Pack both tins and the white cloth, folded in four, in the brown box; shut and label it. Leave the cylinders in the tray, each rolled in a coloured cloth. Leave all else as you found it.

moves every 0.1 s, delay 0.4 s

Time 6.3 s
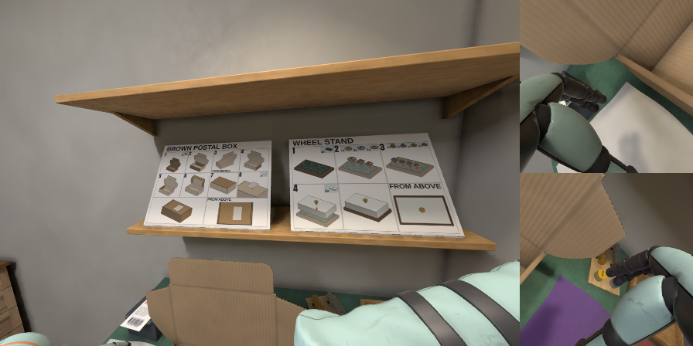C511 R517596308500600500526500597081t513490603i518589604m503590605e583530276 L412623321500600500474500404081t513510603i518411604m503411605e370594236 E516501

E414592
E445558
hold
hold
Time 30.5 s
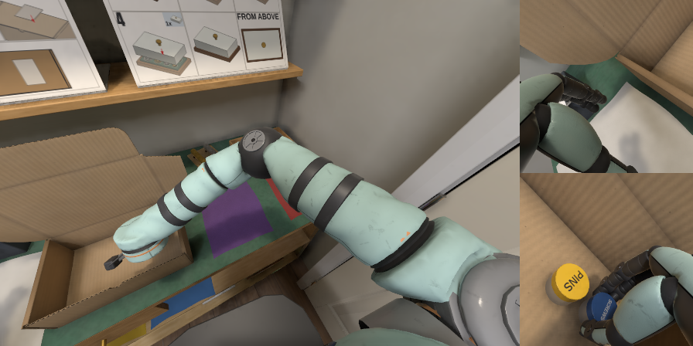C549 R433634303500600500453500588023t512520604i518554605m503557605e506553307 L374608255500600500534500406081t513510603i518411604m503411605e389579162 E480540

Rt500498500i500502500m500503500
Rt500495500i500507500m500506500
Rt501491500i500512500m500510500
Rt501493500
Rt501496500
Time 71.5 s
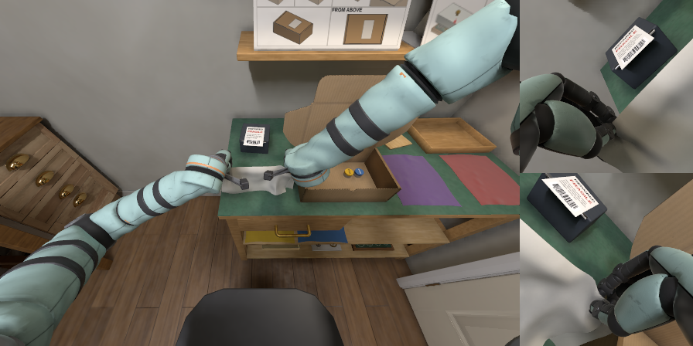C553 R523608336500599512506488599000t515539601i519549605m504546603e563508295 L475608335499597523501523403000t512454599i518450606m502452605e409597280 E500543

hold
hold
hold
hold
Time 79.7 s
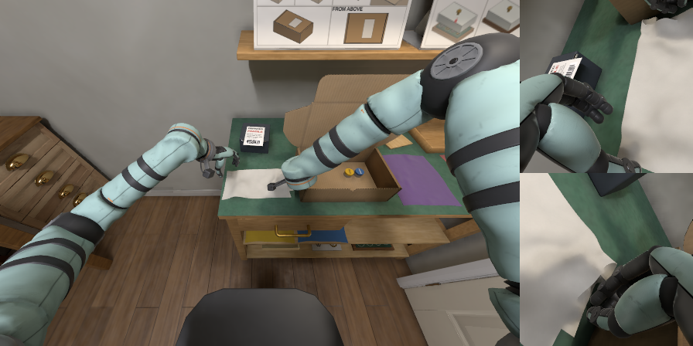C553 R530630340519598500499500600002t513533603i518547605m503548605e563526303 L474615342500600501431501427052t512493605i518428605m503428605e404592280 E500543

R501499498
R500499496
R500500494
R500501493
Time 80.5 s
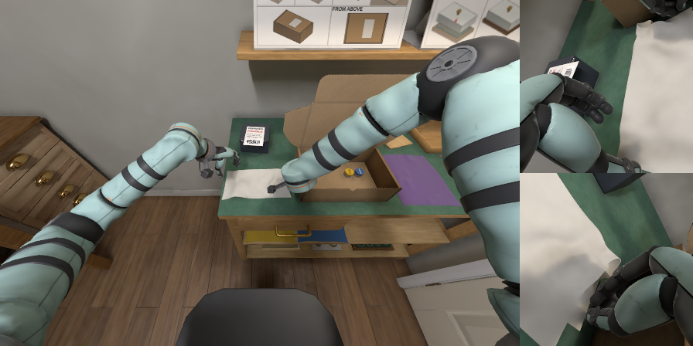C553 R530631338519598500499500600002t513532604i518547605m503547606e562527303 L474615342500600501431501428053t512493605i518428605m503428605e404592280 E500543

hold
Ri500501501
hold
hold
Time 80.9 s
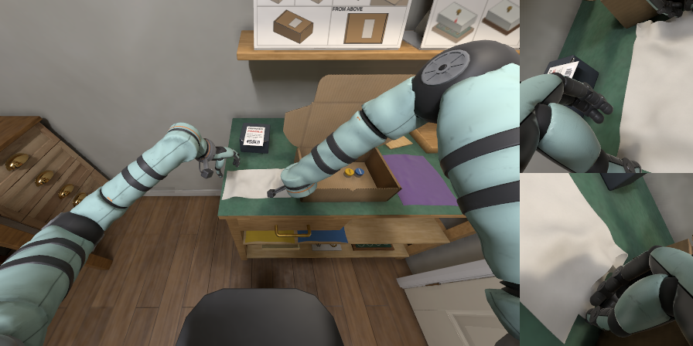C553 R529633337519598500499500600002t513532604i518547605m503547606e562528303 L474615342500600501431501428053t512493605i518428605m503428605e404592280 E500543

hold
hold
Ri500502500
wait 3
R501499496
R501499494i501502501
R500500494
R500500494
R500500493i500497499
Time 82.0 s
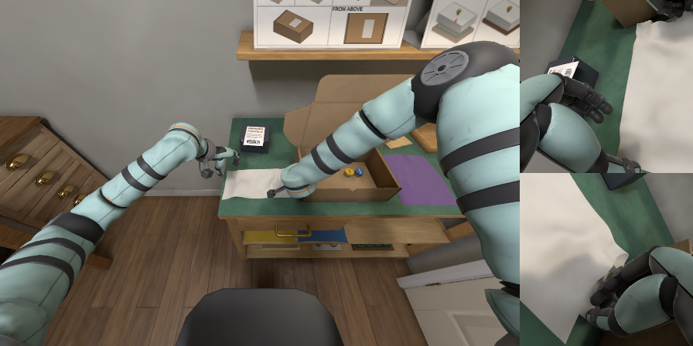C553 R529633336519598500499500600003t513532605i517547605m503547606e562527303 L474615342500600501431501428053t512493605i518428605m503428605e404592280 E500543

R500500493i500495498
R500500493i500493498
R500499493i500494498
R501499493
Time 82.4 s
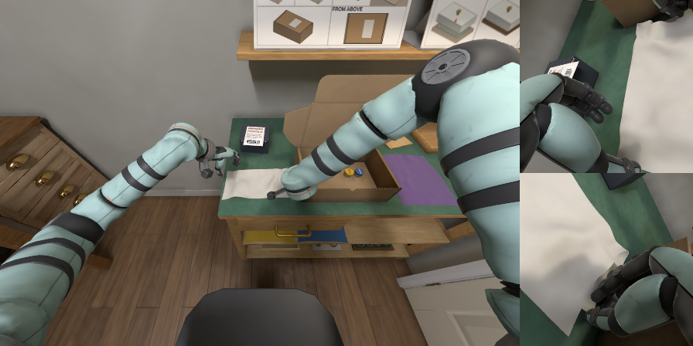C553 R529632335519598501499500600006t513532605i518552607m503547606e562527303 L474615342500600501431501428053t512493605i518428605m503428605e404592280 E500543

R501499494
R500499494i500501501
R500499494
hold
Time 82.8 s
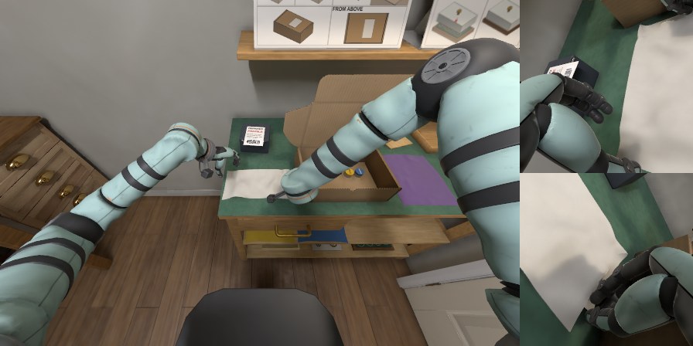C553 R529633332519598500499500600003t513531605i518546605m503547606e561527303 L474615342500600501431501428053t512493605i518428605m503428605e404592280 E500543

Ri499500500
hold
hold
R500496498
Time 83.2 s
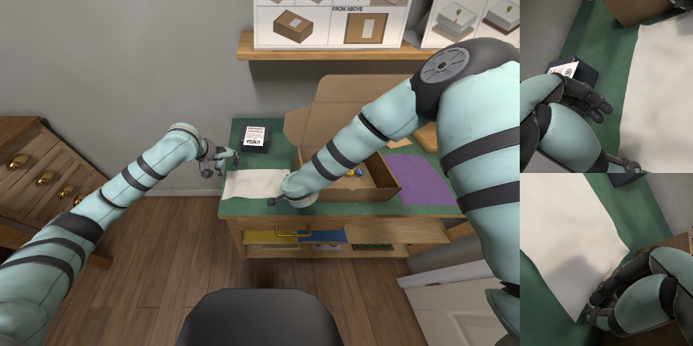C553 R529633330519598500499500600003t513531605i518547606m503547606e561527303 L474615342500600501431501428053t512493605i518428605m503428605e404592280 E500543

R499493497
R495493496
R491494495
R488496495 L500499499
R487498494
R489501495
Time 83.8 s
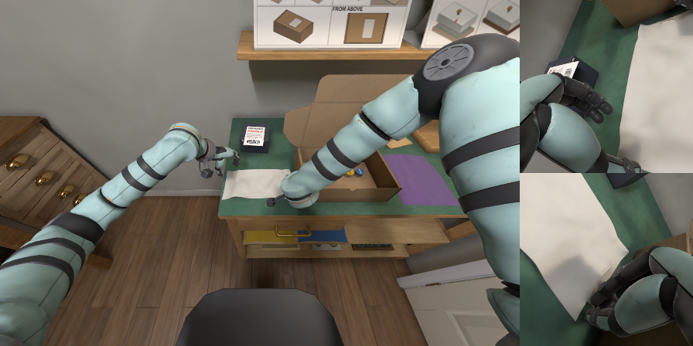C553 R528631329519598500499500600003t513531605i517547605m503547606e560525302 L474615342500600501431501428053t512493605i518428605m503428605e404592280 E500543

R492503496
R496504497
R499503499
R500502499
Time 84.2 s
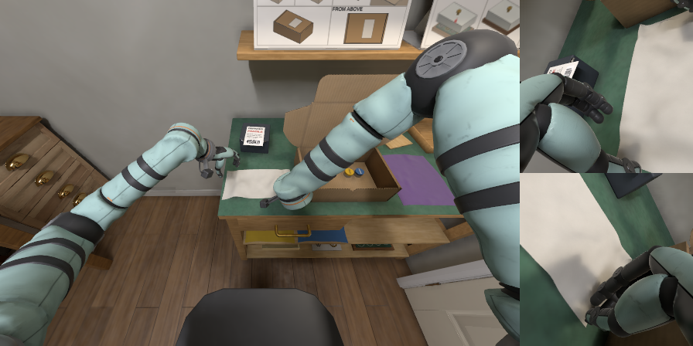C553 R523630327519598500499500600003t513531605i517547605m503547606e556525303 L474616342500600501431501428053t512493605i518428605m503428605e404593280 E500543

hold
R501499499
Ri501500500
hold
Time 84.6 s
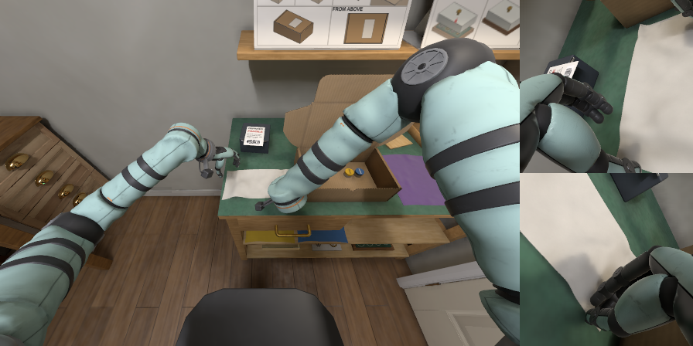C553 R521632327519598500499500600003t513531605i517547605m503547606e554527303 L474616342500600501431501428053t512493605i518428605m503428605e404592280 E500543

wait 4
R501499501
R501499502
R501498503i499501500
R501498504
R502499504
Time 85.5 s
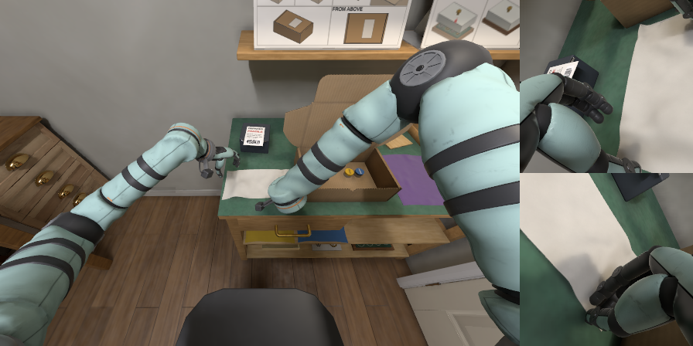C553 R521633327519598500499500600003t513531605i518547605m503547606e555527303 L474616342500600501431501428053t512493605i518428605m503428605e404593280 E500543

R502499503
R501499503i501500500
R501499503
R501499504
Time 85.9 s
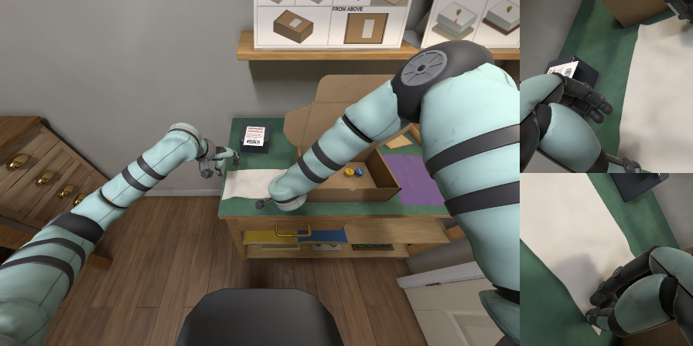C553 R522633329519598500499500600003t513531605i517547605m503547606e555528303 L474616342500600501431501428053t512493605i518428605m503428605e404593280 E500543

R501499504i500502501
hold
R501499500
Ri500503501
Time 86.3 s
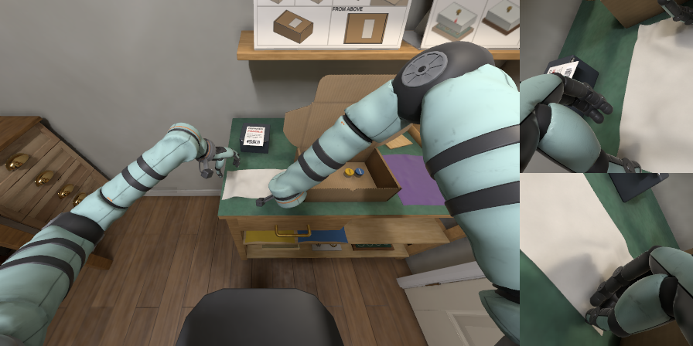C553 R522633330519598500499500600002t513531605i518546605m503547606e556528303 L474615342500600501431501428053t512493605i518428605m503428605e404593280 E500543

Ri500503501
R501498499i500504501
R501492499
R502485498t500498500i501505501m500502500
R504478496500501501500i500501500
R506473494500502503500t500498500m500502500
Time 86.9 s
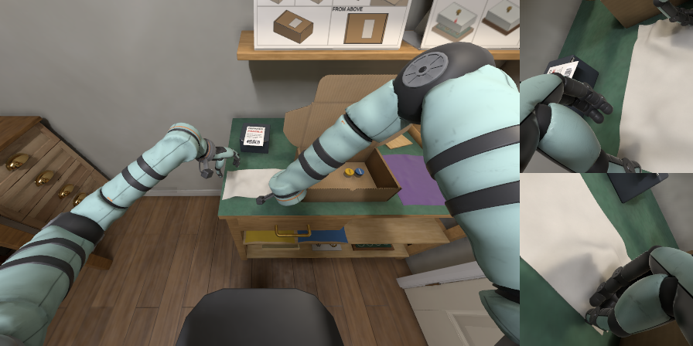C553 R522633331519598500499500600003t513531605i518547605m503547606e556528303 L474616342500600501431501428053t512493605i518428605m503428605e404593280 E500543

R507471493500502504500t500497500i500501499m500503500
R508472492500502504500t500498500
R509474492500502504500t500495500i500504500m500505500
R509476493500502504500t500498500i500502500m500502500
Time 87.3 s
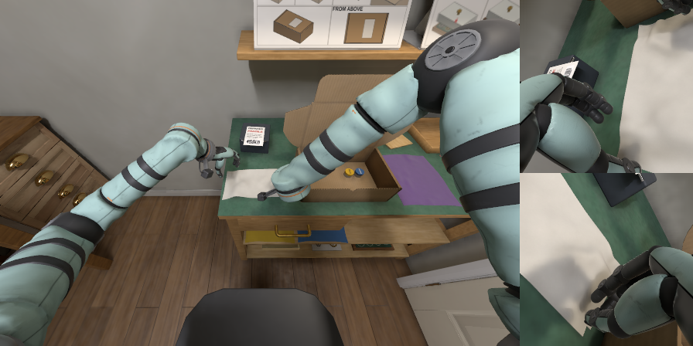C553 R524624330517599500500500600007t513530605i518550606m503549606e560520301 L474616342500600501431501428053t512493605i518428605m503428605e404592280 E500543

R507481494500502503500t500496500i500504500m500504500
R504487495
R502493497i500502500
hold
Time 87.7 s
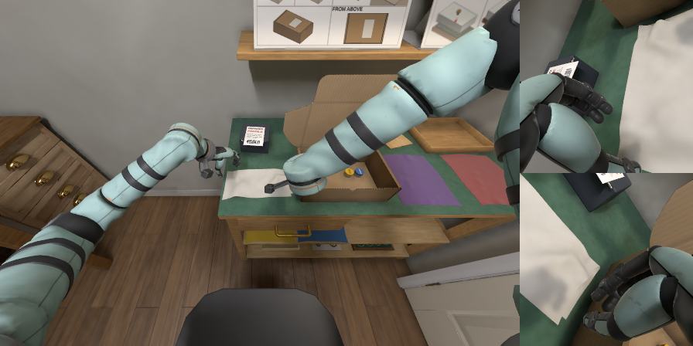C553 R527613327510599500503500600014t513526605i518553605m503553606e568511296 L474616342500600501431501428053t512493605i518428605m503428605e404593280 E500543

R501499499500500501500
hold
hold
R503496498m500499500 L504499499500504500500
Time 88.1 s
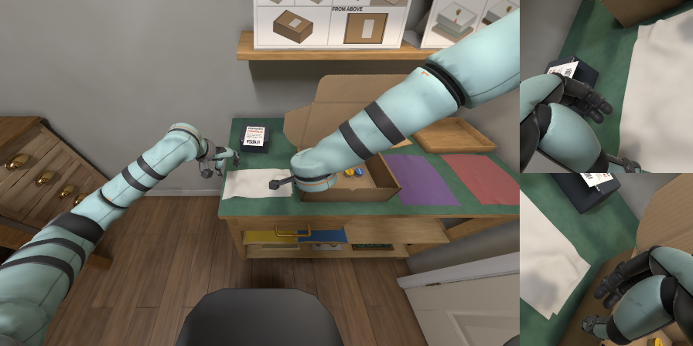C553 R528610326509600500504500600019t513524605i518555605m503555606e570509295 L474616342500600501431501428053t512493605i518428605m503428605e404593280 E500543

R506493497500501501500t500501500 L509501499500508500500t500501500m500499500
R509491496500501502500i500499500 L513502499500511499500
R511490495500500502500t500502500i500498500m500498500 L517503500500513499500
R512489494500500502500t500504499i500497499m500498499 L518503500501515499500
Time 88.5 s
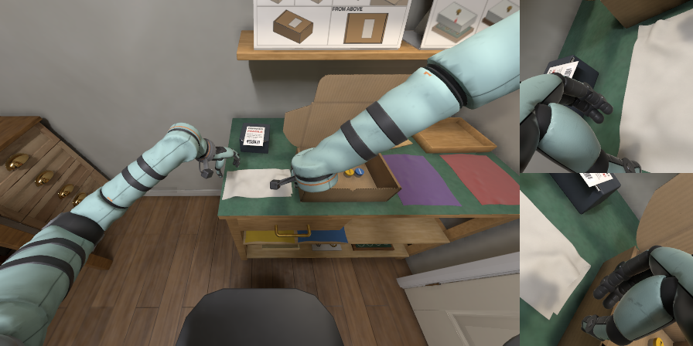C553 R528609326508600500504500600019t513524605i518555605m503555606e572509294 L475616342500600501429500430053t512493605i518428605m503428605e404592280 E500543

R512489494500501502500t500501500i500498500m500498500 L518503499501515499500i500499500
R511489494500501503500t500503499m500498499 L517503499501514499500
R511489494t500500501m500499500 L517503500501515499500
R513489494500501502500t500502500i500499500e522498489 L516504500501515499500
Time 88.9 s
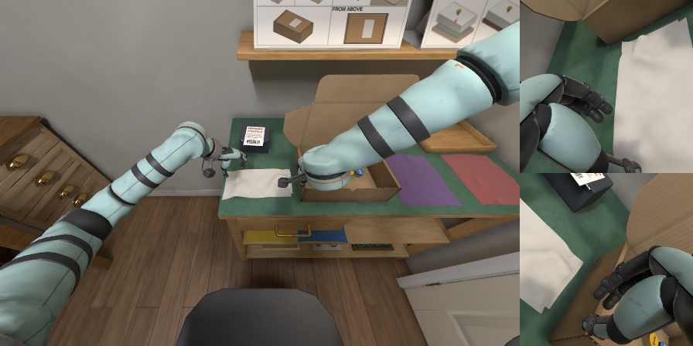C553 R533605324505600500505500600015t513526604i518553605m503553605e578506291 L481618342501600501416501445054t512494605i518428605m503427605e409593283 E500543

R514488494499501502500t501507498i500496498m500498499e527502488 L516505500500514499500
R515487493499501501500t500502500i500499500m501500500e526501486 L517507499500514500500
R517486493498501501500t500506498i500496499m500498499e525500483 L516508499501515500500
R519485493497502501500t499498501i500501501m500499501e528502480 L514509500501514499500
